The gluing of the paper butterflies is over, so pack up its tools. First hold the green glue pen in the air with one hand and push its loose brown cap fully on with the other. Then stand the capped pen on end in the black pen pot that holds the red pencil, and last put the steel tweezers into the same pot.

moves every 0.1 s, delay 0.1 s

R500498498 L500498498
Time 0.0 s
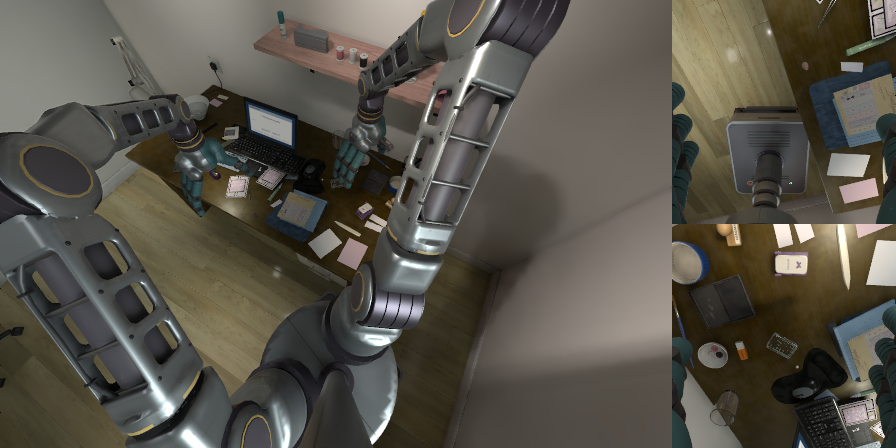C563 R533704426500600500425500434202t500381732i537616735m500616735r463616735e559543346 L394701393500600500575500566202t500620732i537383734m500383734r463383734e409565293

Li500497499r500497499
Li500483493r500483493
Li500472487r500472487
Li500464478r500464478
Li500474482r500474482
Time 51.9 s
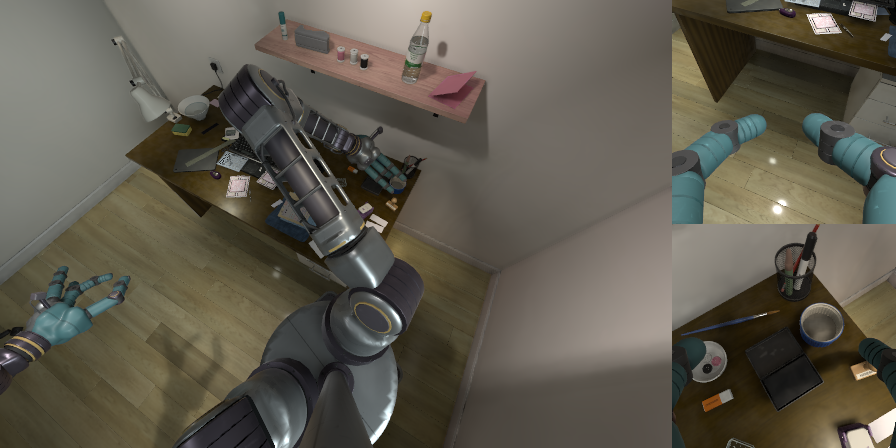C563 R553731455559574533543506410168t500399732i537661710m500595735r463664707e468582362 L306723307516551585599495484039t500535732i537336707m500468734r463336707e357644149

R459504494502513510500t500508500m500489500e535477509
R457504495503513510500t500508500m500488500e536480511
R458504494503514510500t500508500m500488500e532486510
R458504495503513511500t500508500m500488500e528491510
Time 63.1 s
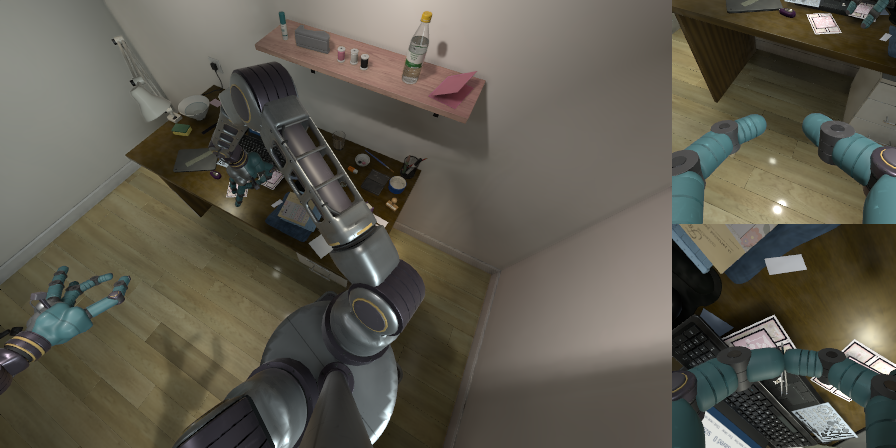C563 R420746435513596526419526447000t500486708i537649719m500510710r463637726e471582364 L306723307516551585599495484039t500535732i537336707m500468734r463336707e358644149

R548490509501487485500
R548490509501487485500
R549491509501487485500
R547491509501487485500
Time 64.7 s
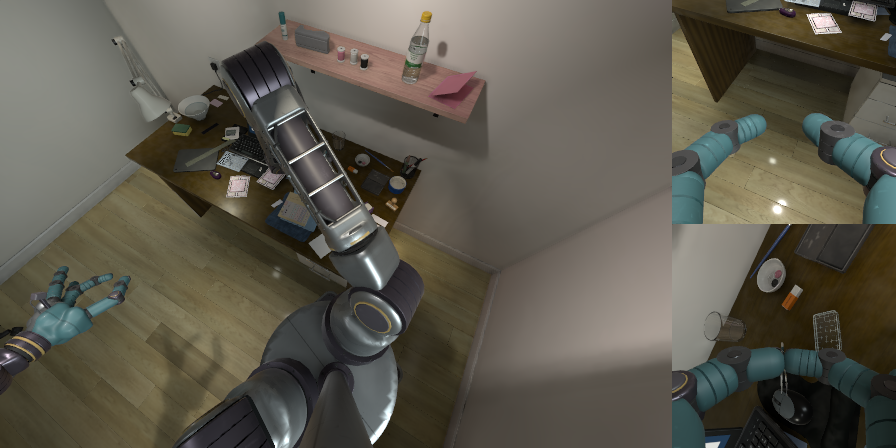C563 R502732451552565556516557419000t500486708i537649719m500510710r463637726e470574358 L306723307516551585599495484039t500535732i537336707m500468734r463336707e357644149

R554492506500488485500
R553492506500488485500
R553492506500489485500
R553492506500489485500
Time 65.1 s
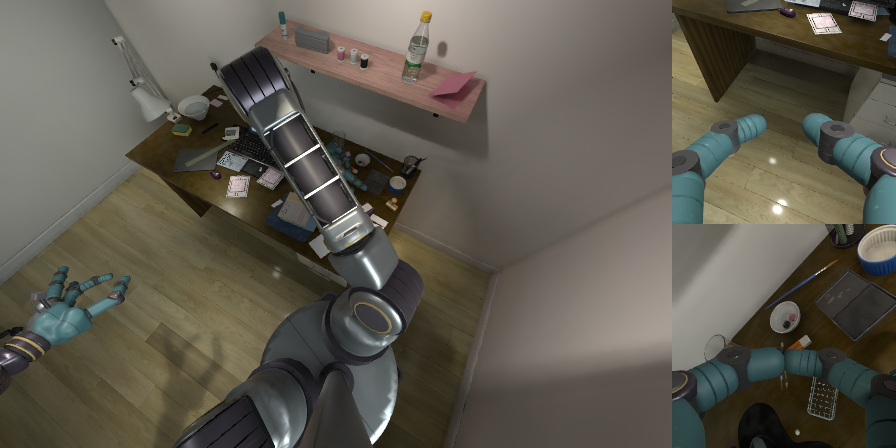C563 R524728454553554566542550425000t500486708i537649719m500510710r463637726e470577361 L306723307516551585599495485039t500535732i537336707m500468734r463336707e357644149

R553493506500488485500
R553493506500488485500e505521517
R553493506500488485500e506522518
R553493506500489486500e510525520
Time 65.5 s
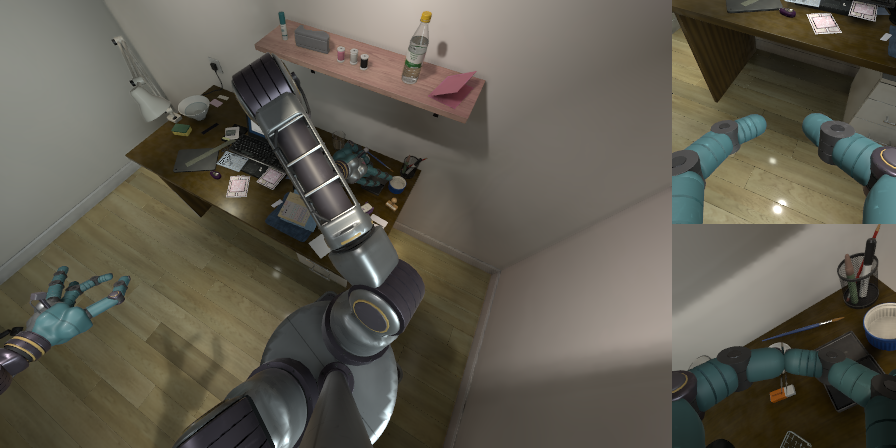C563 R546725458551543575565538434000t500486708i537649719m500510710r463637726e473585368 L306722307516551585599495485039t500535732i537336707m500468734r463336707e357644149

R554493506500489486500e515527523
R555493506500488485500e516528524
R556493506500488485500e519532525
R556494507500488486500e523536526
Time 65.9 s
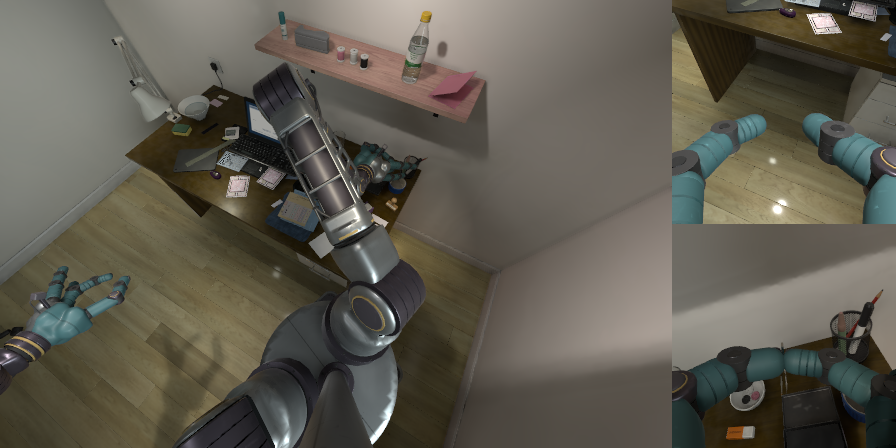C563 R567722461545533583582521447000t500486708i537649719m500510710r463637726e481596377 L306722307516551585599495485039t500535732i537336707m500468734r463336707e357644149

R555499509500488488500e529541527
R554507512500488490500e536546528
R552516514501487492500e541552528
R548520515501487494500e543555524
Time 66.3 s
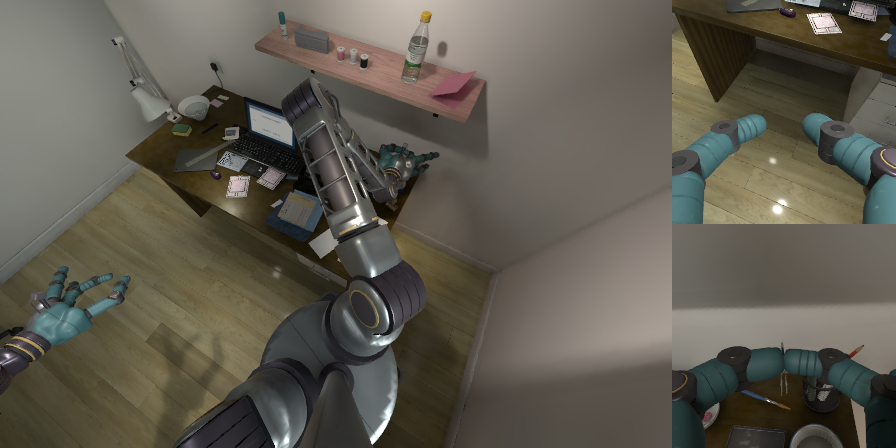C563 R589723466533526590593506464000t500486708i537649719m500510710r463637726e496614389 L306723307516551585599495485039t500535732i537336707m500468734r463336707e357644149

R539520512500490496500
R528514509500493498500
R515505504
L500499499
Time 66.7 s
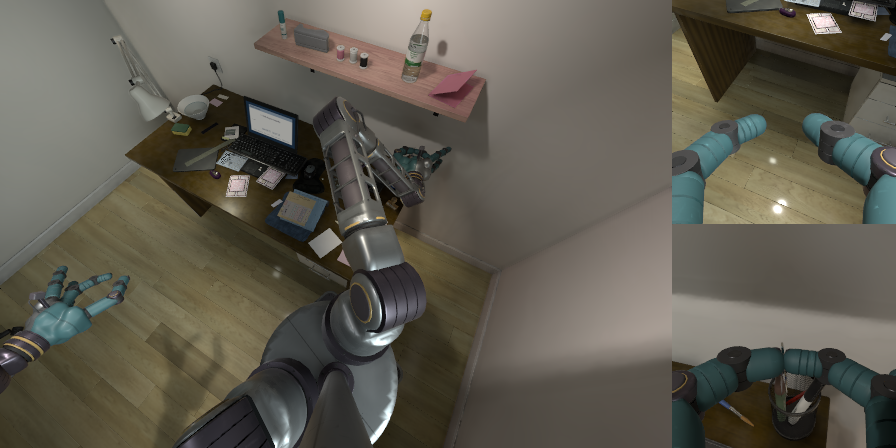C563 R602730470521525595597501478000t500486708i537649719m500510710r463637726e509627394 L305721307516551584599495485039t500535732i537336707m500468734r463336707e356644149

hold
hold
R500503501
R500509501500500499500
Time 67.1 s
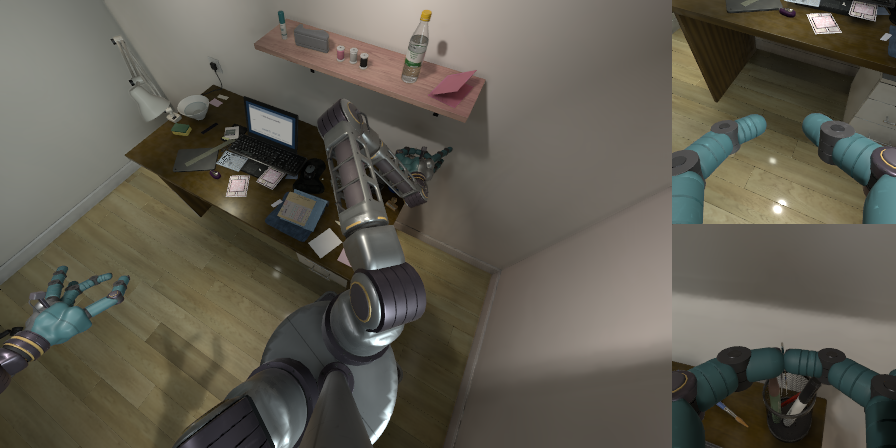C563 R603730471522525594597501477000t500486708i537649719m500510710r463637726e509627394 L305722307516551585599495484039t500535732i537336707m500468734r463336707e357644149

R500515501e499516501 L501498499
R500519500500500500500e500519501
R500522500e501521501
R500524499e502522500 Le499502502
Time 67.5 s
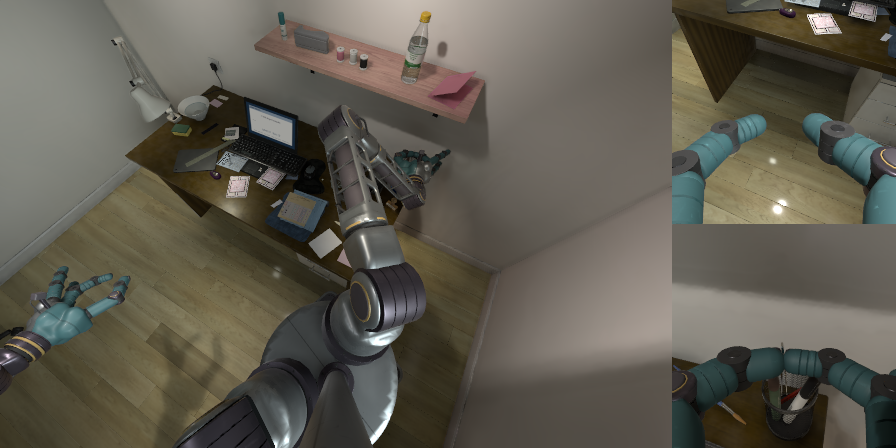C563 R602738471522525594597501478000t500486708i537649719m500510710r463637726e509635395 L305722307516551585599495485039t500535732i537336707m500468734r463336707e357644149

R501521499e501520500
R501522498
R500518499
R501511500
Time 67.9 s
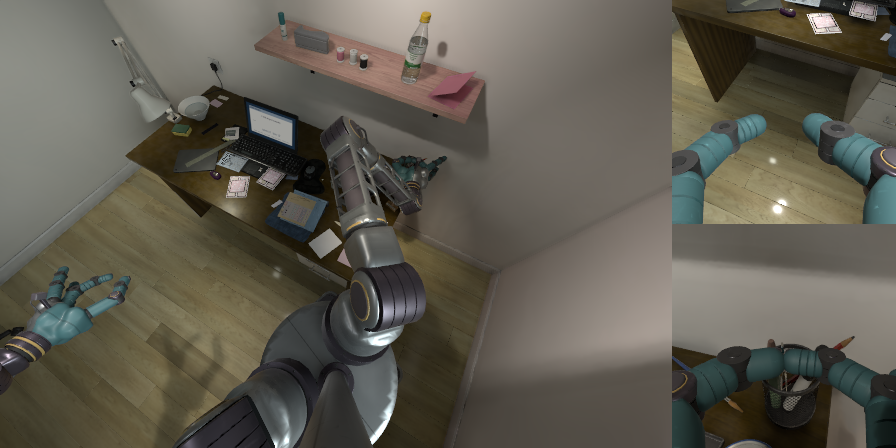C563 R602748471522524595597501478000t500486708i537649719m500510710r463637726e511644395 L305723307516551585599495485039t500535732i537336707m500468734r463336707e357645149

R501508499
R500504499
R500501499
hold
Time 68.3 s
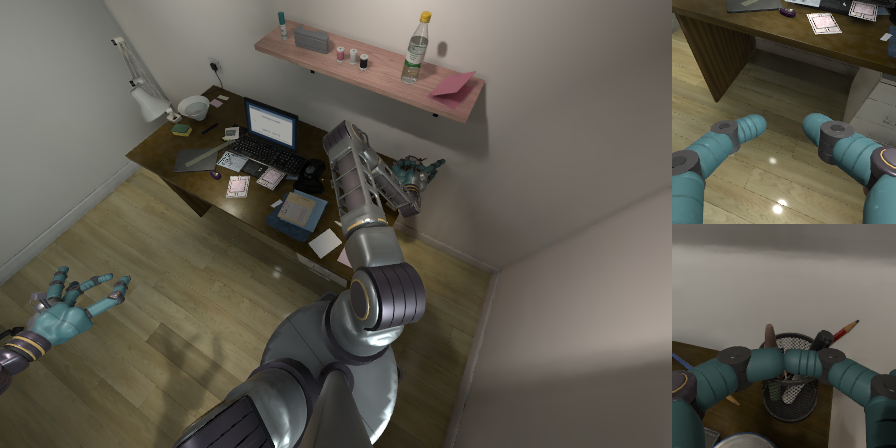C563 R602752471522525594597501477000t500486708i537649719m500510710r463637726e512646395 L305723307516551585599495485039t500535732i537336707m500468734r463336707e357645149

hold
hold
Rm500497499
Rt500501500m500499500
Rt500499500m500501500
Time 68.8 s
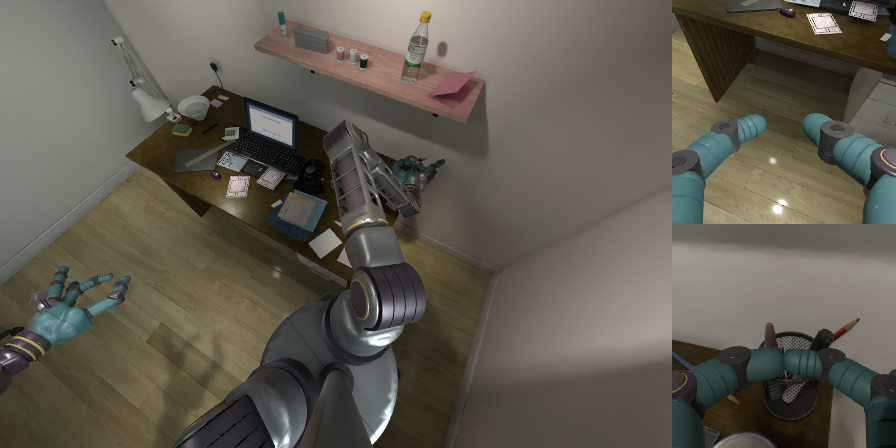C563 R602752471522525594597501477000t500486708i537649719m500511710r463637726e512645395 L305723307516551585599495485039t500535732i537336707m500468734r463336707e357645149

Rt500498500m500501500
Rt500497500m500502500
Rt500495500i500503497m500505500r500506496
Rt500494500i500509493m500507500r500516489
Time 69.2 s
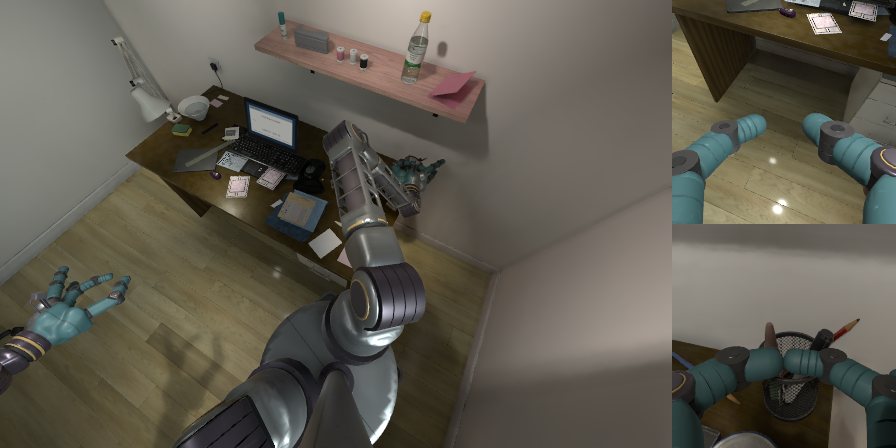C563 R602752471522525594597501477002t500483708i537649720m500513711r463638726e512645395 L305723307516551585599495485039t500535732i537336707m500468734r463336707e357645149

Ri500507494r500520486
Rr500516488
Ri500509492r500511491
Ri500509492r500507494
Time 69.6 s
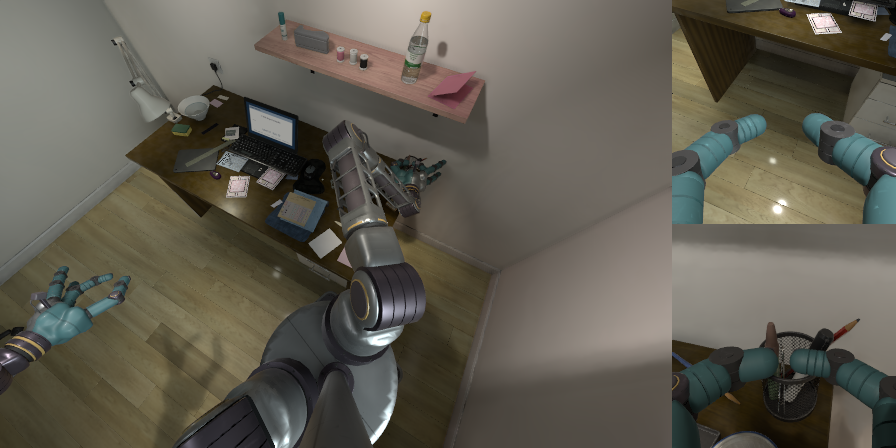C563 R602752471522525594597501477011t500479708i537657713m500518711r463659711e512645395 L305723307516551585599495485039t500535732i537336707m500468734r463336707e357645149

Rr500505496
R500498500i500503497
R500493499
R500486497e495491500
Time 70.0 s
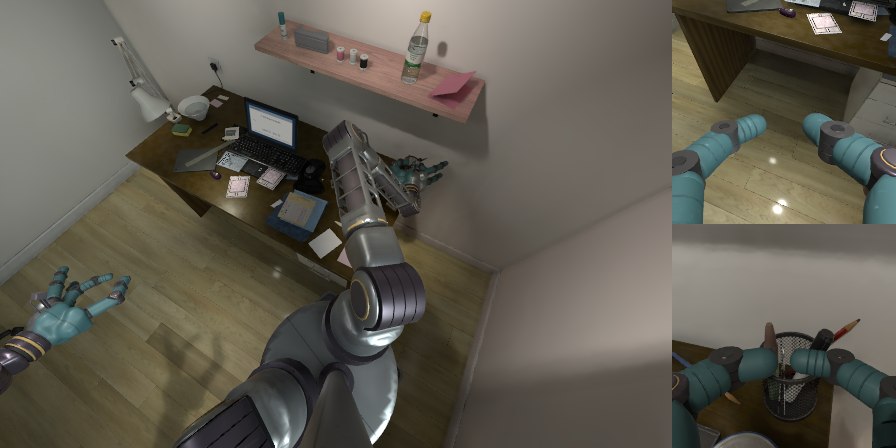C563 R602751471522525594597501477012t500479708i537663707m500518711r463664707e512645395 L305723307516551585599495485039t500535732i537336707m500468734r463336707e357645149

R499477493e491486499
R498472488
R496470477
R493478464e490487498 Le498502503
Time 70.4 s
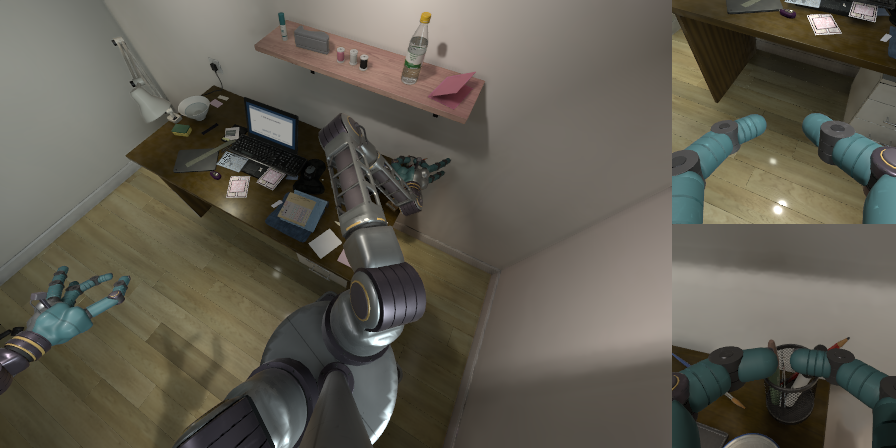C563 R601741466522526594597501477012t500479708i537664707m500518711r463664707e508636395 L305723307516551584599495484039t500535732i537336707m500468734r463336707e357645149

R491481455e490495498 Le499503502
R490483455e492498498
R493486463e496501499
R495492473e498506499
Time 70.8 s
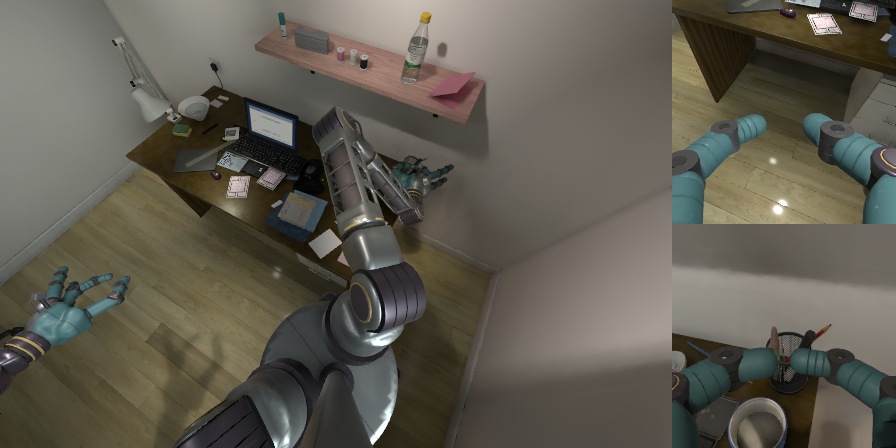C563 R597734448523526594597500476012t500479708i537664706m500518711r463664707e504632394 L305722307516551584599495485039t500535732i537336707m500468734r463336707e357645149

R498494487e500506500 Le498497503
Re501506502
R501498500
hold
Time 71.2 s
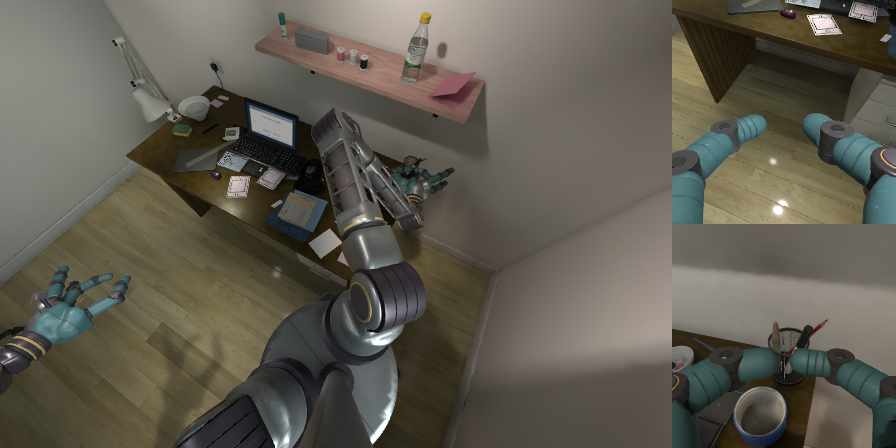C563 R596735445522525594597501477012t500479708i537664706m500518711r463664707e504636394 L305724308516551585599496484039t500535732i537336707m500468734r463336707e356646149

hold
hold
hold
hold
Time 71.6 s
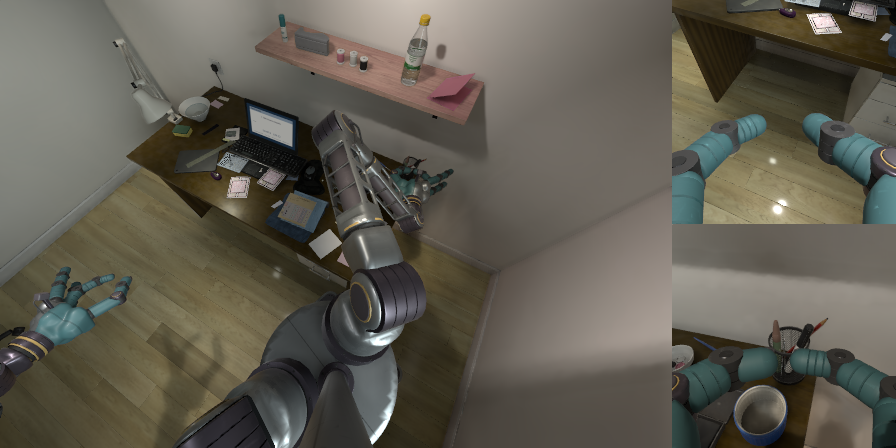C563 R596735444522525594597501477012t500479708i537664706m500518711r463664707e504636394 L305724307516551585599495485039t500535732i537336707m500468734r463336707e357645149

hold
hold
hold
hold
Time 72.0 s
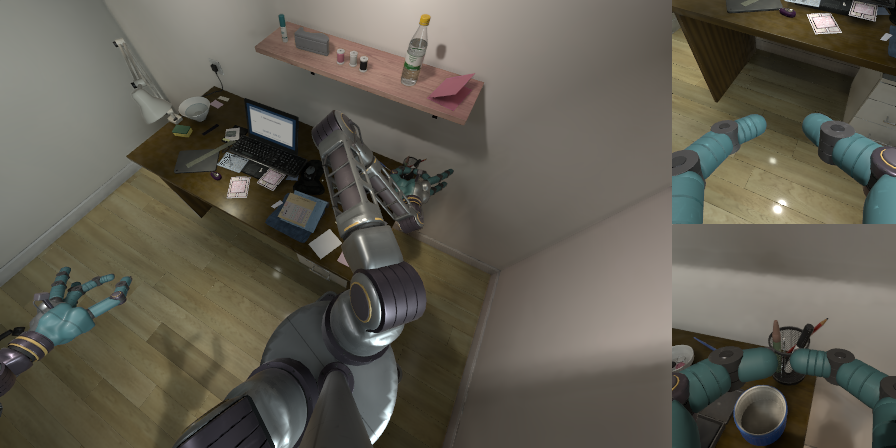C563 R596735444522525594597501477012t500479708i537664706m500518711r463664707e504636394 L305725307516551585599495485039t500535732i537336707m500468734r463336707e357645149

hold
hold
hold
hold
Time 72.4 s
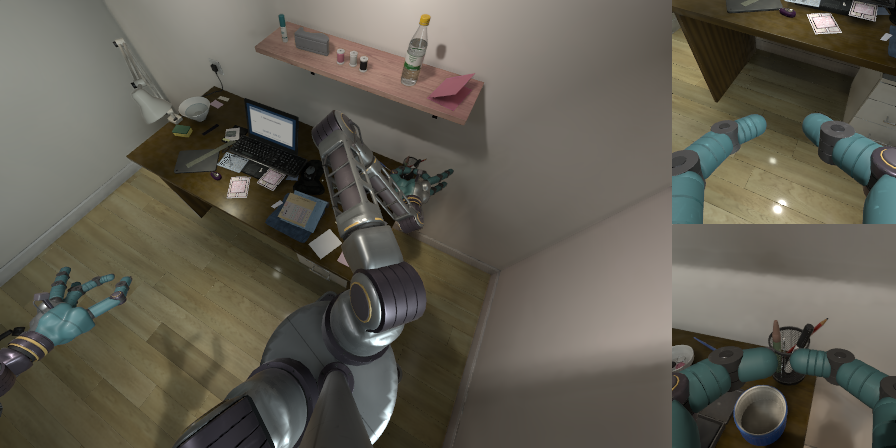C563 R596735444522525594597501477012t500479708i537664706m500518711r463664707e504636394 L305725307516551585599495485039t500535732i537336707m500468734r463336707e357645149

done
